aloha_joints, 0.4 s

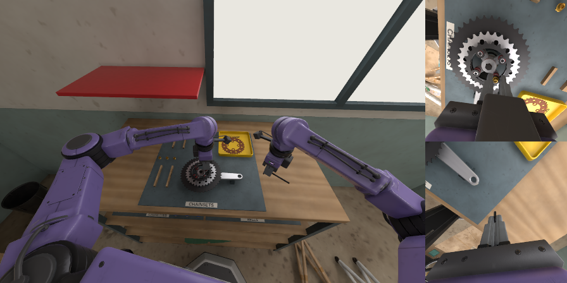R joints 79 41 108 108 -49 -129 -131, 470 -129 124, 0 0 -100, 89 -45 0, 4. L joints 87 42 93 107 -55 -111 -151, 471 123 85, 0 -1 -100, 96 29 -1, 16. Torso joints 732. Base. Head 13 46. Camera 129 18 600, 68 15 -72, 22 -98 0
[1.519, 0.726, 1.618, 1.870, -0.968, -1.936, -2.643, 0.17, 1.374, 0.707, 1.889, 1.879, -0.850, -2.254, -2.293, 0.04, 0.732, 0.000, 0.000, 0.000, 0.220, 0.800]

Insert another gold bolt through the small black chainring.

[1.593, 0.742, 1.571, 1.870, -0.923, -1.921, -2.410, 0.17, 1.375, 0.706, 1.888, 1.879, -0.849, -2.255, -2.292, 0.00, 0.732, 0.000, 0.000, 0.000, 0.218, 0.801]
